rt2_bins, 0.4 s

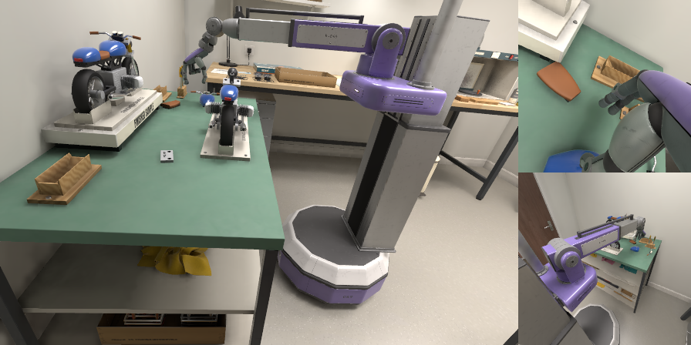R 779 -110 961, -15 16 -98, 97 -19 -18, 62, tips 15 9 122, 24 86 123, 6 86 123, -9 31 78, -18 32 70. Base. Camera 597 1108 1201, -10 -87 -48, -99 6 11

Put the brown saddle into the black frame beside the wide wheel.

0 175 169 110 100 106 90 85 128 128 128 128 128 128 128 128 128 128 128 128 128 128 128 128 128 128
